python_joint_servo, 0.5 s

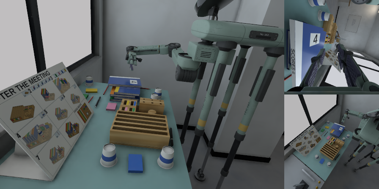R joints 89 103 -102 85 -4 105 154, 567 -192 953, -20 95 -25, -23 21 95, 36. Torso joints 584. Base. Camera 460 983 1269, 1 -91 -41, -99 -6 10
arm.servo_j([1.550, 1.796, -1.788, 1.489, -0.077, 1.825, 2.681])
arm.gripper.move(0.036)
torso.move(0.584)
base.move(0.000, 0.000, 0.000)

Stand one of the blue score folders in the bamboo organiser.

arm.servo_j([1.653, 1.585, -1.919, 1.393, 0.057, 1.645, 2.724])
